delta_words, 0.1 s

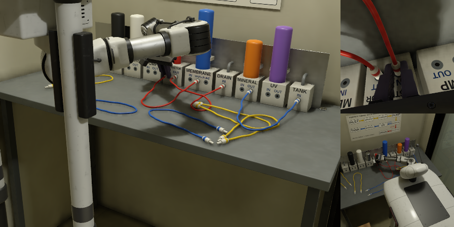R 1 431 1558, 26 86 44, -86 0 50, 12. Base. Camera 479, 1 36 93, 100 -4 0

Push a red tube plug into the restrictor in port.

R left 1 near 2 tipaway 0 open 13
